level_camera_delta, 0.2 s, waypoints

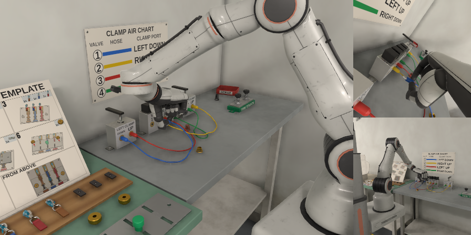R -27 420 974, 14 96 25, 50 -28 82, 0, tips 24 54 153, 26 80 155, 9 64 89, -14 61 79, -31 59 72. Base. Camera 479, 0 38 93, 100 0 0

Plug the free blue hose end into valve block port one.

R495509505500506501500t505526485i506475483m500500500r500500500l501500500 B500500500
